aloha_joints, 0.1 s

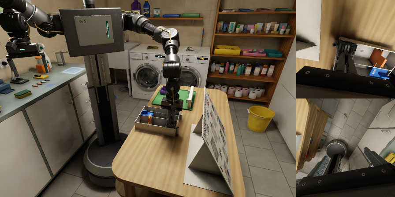R joints -31 141 28 131 -50 21 166, 402 -342 1226, 0 0 -100, 0 -100 0, 110. L joints 80 20 -114 54 -62 7 88, 620 277 920, -1 0 -100, -65 -76 0, 7. Torso joints 903. Base. Camera 1299 -148 1488, -81 34 -48, 40 92 -2
[1.390, 0.347, -1.984, 0.950, -1.087, 0.130, 1.531, 0.06, -0.542, 2.460, 0.485, 2.295, -0.880, 0.371, 2.890, 1.00, 0.903, 0.000, 0.000, 0.000]

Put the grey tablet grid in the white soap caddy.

[1.369, 0.337, -1.988, 0.925, -1.070, 0.128, 1.522, 0.00, -0.541, 2.459, 0.484, 2.296, -0.880, 0.371, 2.890, 1.00, 0.903, 0.000, 0.000, 0.000]
